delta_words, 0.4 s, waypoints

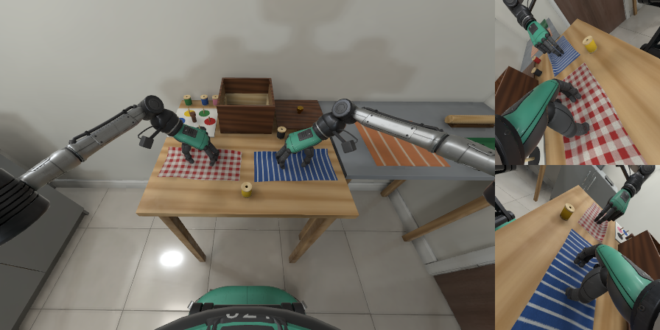R 154 487 393, 0 100 -1, -100 0 -2, 54, tips 15 12 124, 23 81 125, 6 81 125, -10 40 66, -22 39 59. L -156 486 407, 0 100 0, -100 0 5, 55, tips 15 -11 125, 23 -81 126, 6 -81 125, -10 -40 66, -21 -39 60. Base. Head 0 45. Camera 502, 0 78 62, 100 0 0

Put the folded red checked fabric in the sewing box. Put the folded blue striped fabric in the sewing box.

R right 2 down 5 tipaway 0 close 10t500505500i500495500m500495500r500500500l500500500 L left 3 down 5 tipaway 0 close 10t500495500i500505500m500505500r500500500l500500499 B500500499 E498495
